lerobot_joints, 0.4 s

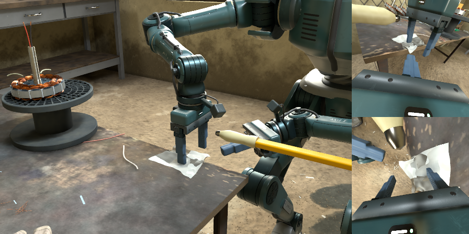R joints 74 52 -89 108 79 -84 -35, 422 -226 14, -3 0 -100, 100 2 -3, 82. L joints 54 6 -113 104 -33 -71 98, 369 -160 13, 77 -60 -21, -62 -79 -2, 0. Torso joints 125. Camera 1075 221 432, -74 -56 -38, -60 80 -2
{"right_j1.pos": 74.3, "right_j2.pos": 52.3, "right_j3.pos": -88.6, "right_j4.pos": 108.1, "right_j5.pos": 78.6, "right_j6.pos": -83.6, "right_j7.pos": -34.5, "right_grip.pos": 74, "left_j1.pos": 54.4, "left_j2.pos": 5.7, "left_j3.pos": -112.8, "left_j4.pos": 104.3, "left_j5.pos": -33.3, "left_j6.pos": -71.1, "left_j7.pos": 98.0, "left_grip.pos": 0, "t1.pos": 125.3}

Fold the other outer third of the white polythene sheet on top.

{"right_j1.pos": 74.3, "right_j2.pos": 50.4, "right_j3.pos": -88.4, "right_j4.pos": 104.3, "right_j5.pos": 79.0, "right_j6.pos": -83.9, "right_j7.pos": -36.0, "right_grip.pos": 69, "left_j1.pos": 57.5, "left_j2.pos": 7.4, "left_j3.pos": -109.9, "left_j4.pos": 110.7, "left_j5.pos": -22.5, "left_j6.pos": -72.1, "left_j7.pos": 91.7, "left_grip.pos": 0, "t1.pos": 125.1}
